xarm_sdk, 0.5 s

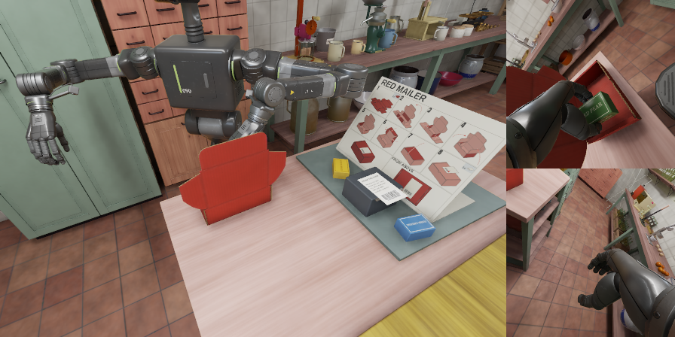R 450 -324 972, 0 0 -100, 87 49 0, 57, tips 15 10 125, 21 83 126, 4 83 125, -12 84 121, -27 85 109. L 344 259 946, 1 14 -99, -65 76 9, 44, tips 15 -17 124, 24 -76 125, 6 -76 125, -11 -43 56, -22 -42 51. Base. Camera 959 451 1430, -75 -21 -62, -24 97 -4
right.set_servo_cartesian([450.3, -324.3, 971.6, 179.9, -0.1, 119.4])
right.set_gripper_position(508)
right.move_thumb(15.3, 10.3, 124.7)
right.move_index(21.4, 82.5, 125.8)
right.move_middle(3.7, 82.8, 125.3)
right.move_ring(-12.0, 83.8, 121.4)
right.move_little(-27.4, 85.1, 109.0)
left.set_servo_cartesian([344.1, 258.9, 945.5, 174.6, 5.6, -140.0])
left.set_gripper_position(387)
left.move_thumb(15.2, -16.9, 124.5)
left.move_index(24.0, -75.5, 125.5)
left.move_middle(5.5, -75.7, 125.3)
left.move_ring(-10.5, -43.3, 55.7)
left.move_little(-21.9, -41.6, 50.7)
base.move(0.0, 0.0, 0.0)

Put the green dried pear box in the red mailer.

right.set_servo_cartesian([450.1, -324.5, 971.6, 180.0, -0.2, 119.4])
right.set_gripper_position(506)
right.move_thumb(15.4, 10.3, 124.7)
right.move_index(21.4, 82.7, 125.8)
right.move_middle(3.7, 82.7, 125.1)
right.move_little(-28.0, 84.2, 109.6)
left.set_servo_cartesian([351.3, 253.6, 930.1, 174.2, 7.0, -141.0])
left.set_gripper_position(256)
left.move_thumb(16.0, -29.6, 122.6)
left.move_index(23.4, -69.1, 124.6)
left.move_middle(6.1, -69.4, 123.5)
left.move_ring(-10.7, -43.6, 55.4)
left.move_little(-21.4, -41.5, 50.7)
base.move(0.0, 0.1, 0.0)
